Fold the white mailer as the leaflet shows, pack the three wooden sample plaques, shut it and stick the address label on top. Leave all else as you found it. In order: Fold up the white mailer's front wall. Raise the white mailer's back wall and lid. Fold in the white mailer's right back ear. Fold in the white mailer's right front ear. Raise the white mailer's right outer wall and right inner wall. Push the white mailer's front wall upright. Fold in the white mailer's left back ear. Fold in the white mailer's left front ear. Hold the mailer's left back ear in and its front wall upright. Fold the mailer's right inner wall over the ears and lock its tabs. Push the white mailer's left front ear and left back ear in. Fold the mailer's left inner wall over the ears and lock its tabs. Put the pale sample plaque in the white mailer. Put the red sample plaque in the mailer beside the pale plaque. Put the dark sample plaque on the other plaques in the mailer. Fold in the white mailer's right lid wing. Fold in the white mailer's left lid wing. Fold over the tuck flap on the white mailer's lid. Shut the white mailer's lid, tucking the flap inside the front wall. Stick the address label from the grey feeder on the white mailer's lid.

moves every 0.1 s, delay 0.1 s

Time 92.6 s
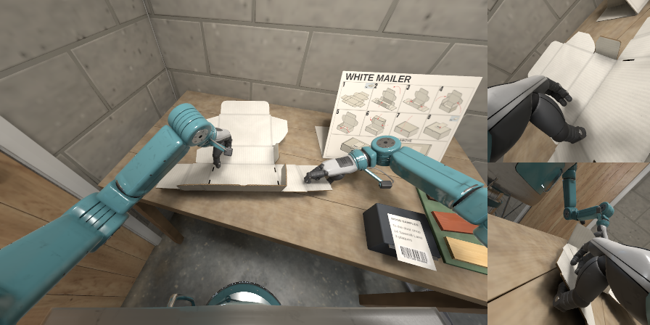C551 R558622325454588494412453488026t516519606i516575607m506544574e616571270 L483608341499600496469495405060t515491624i521415625m504415625e424588281 E500552

L493507479503507499500t500502500i500499500m500498500
L495514484501506500500t500505500i500495500m500495500
L495521489500505500500t500502500i500499500m500499500
L496525492500504500500t500504500i500496500m500496500e488505486
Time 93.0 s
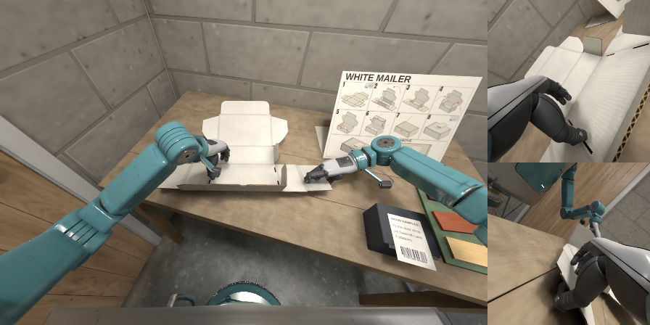C551 R558622325454588494412453488026t516519606i516575607m506544574e616571270 L481612334500600500460499408068t515495624i521411625m504411625e417592274 E500552

L497525494
L499523497500501500500
L500521498
L500520499
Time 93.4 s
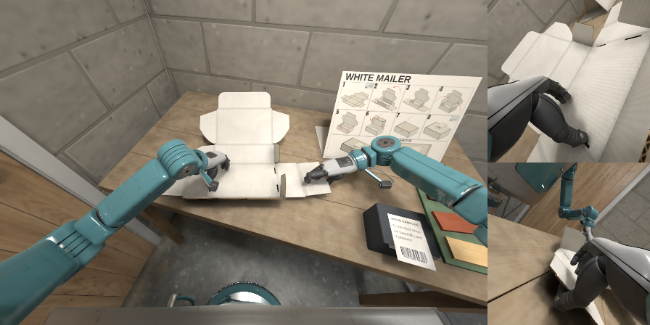C551 R558622325454588494412453488026t516519606i516575607m506544574e616571270 L480622332500600500457500410074t515498624i521409625m504408625e413594268 E500552

L500518499
L500514498
L499514498
Lt501499501m501498501
hold
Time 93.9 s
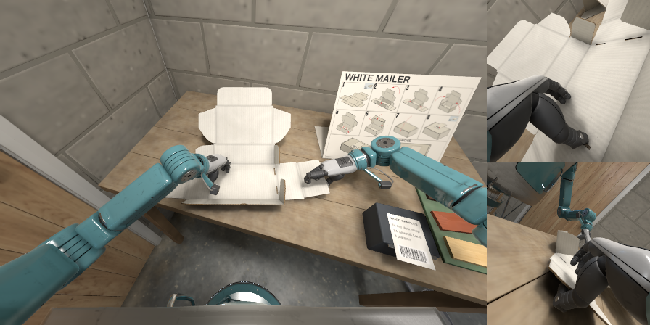C551 R558622325454588494412453488026t516518606i516575607m506544574e616571270 L480625332500600501457501410074t514499624i521409625m504410624e414595267 E500552

Rt499500500
Lm501497502
hold
R500500502 Lt501498501
Lm501496501
Lm501495501
Lt501498500
Rt501500500 Lm501495502
Lt501499500i500502500m500499501
R497494503500502497500 Lt501494500i500505500m500501500
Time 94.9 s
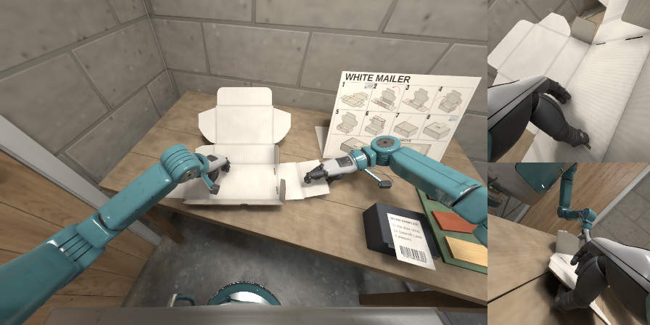C551 R558622326454588494412453488026t516518607i516575607m506544574e616571270 L480625332500600501457501409074t515498625i521409625m504410625e414595267 E500552

R493482507500506492500e511484499
R490474509500508488500e513477500 Lt500495500i500501500
R488472510501508486500 Lt501495501m500499501
R486473510501506485500t499501499 Lt501496501i500500501
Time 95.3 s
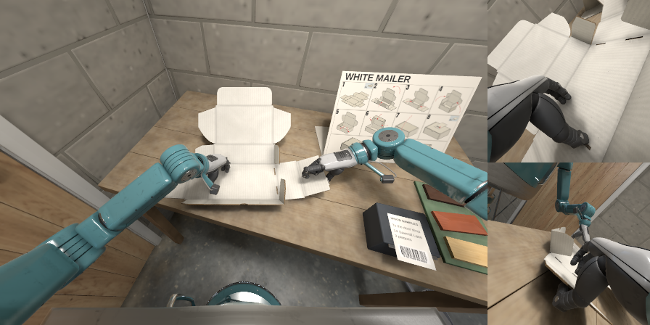C551 R555616328462593497408462494026t517518607i516575607m506544574e619566270 L480625332500600501457501410073t515499624i521411625m504410624e414595267 E500552

R482474510500504484500 Lt501497501
R478476509500502483500 Li500499500
R476477508500500482500 Lt501498500
R474480506500500482500t501500500
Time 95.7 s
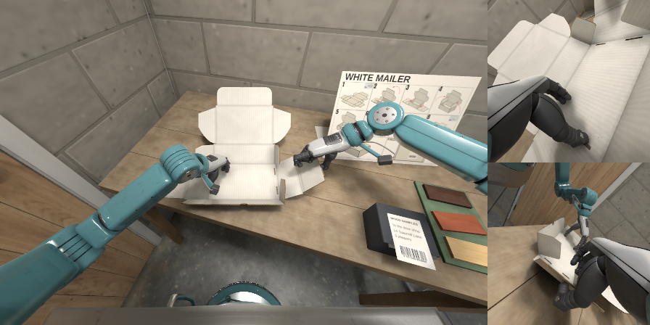C551 R548604332488599500401488500026t516519606i516575607m506544574e617556279 L480625332500600501457501410073t515499624i521411626m504410625e414595267 E500552

R472483504500500482500
R470486502500500482500
R468488502499500482500t499500500
R465492501499500483500e462483530 Lt501498500
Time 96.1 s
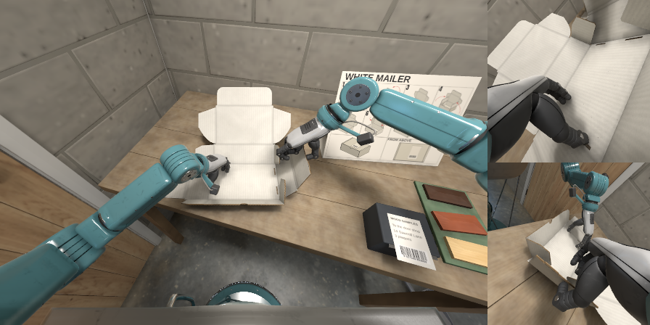C551 R537597332515599500401515500026t517518606i516575607m506544574e605550291 L480625332500600501457501410073t515499624i521411625m504410625e413595267 E500552

R463495501500500485500e459484528
R461501501500500490500t499501500e460492522
R461509501500500497500e466502515 Lm500499501
R464518501500500504500e476511508
